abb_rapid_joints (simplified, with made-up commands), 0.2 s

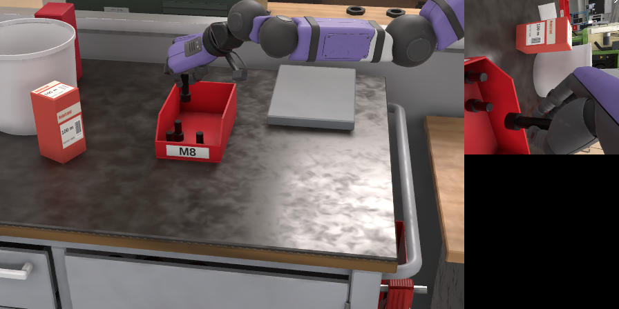R joints -19 48 56 53 -48 -67, 729 52 1114, 17 -60 -78, 96 27 1, 9, tips 16 37 122, 21 62 123, 4 60 123, -12 56 120, -28 58 107. Torso joints 422. Base. Camera 416 1378 1735, 14 -85 -51, -99 -16 -1
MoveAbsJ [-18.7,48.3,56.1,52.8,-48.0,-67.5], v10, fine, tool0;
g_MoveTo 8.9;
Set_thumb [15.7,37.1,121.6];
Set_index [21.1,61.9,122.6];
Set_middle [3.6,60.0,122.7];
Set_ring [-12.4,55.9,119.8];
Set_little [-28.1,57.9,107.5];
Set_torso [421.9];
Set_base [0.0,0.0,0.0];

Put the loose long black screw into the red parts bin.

MoveAbsJ [-17.6,51.4,51.9,61.7,-45.7,-67.8], v200, fine, tool0;
g_MoveTo 0.0;
Set_thumb [16.6,51.3,115.8];
Set_index [20.5,53.3,120.5];
Set_middle [4.4,54.1,120.9];
Set_base [-0.2,0.0,0.0];
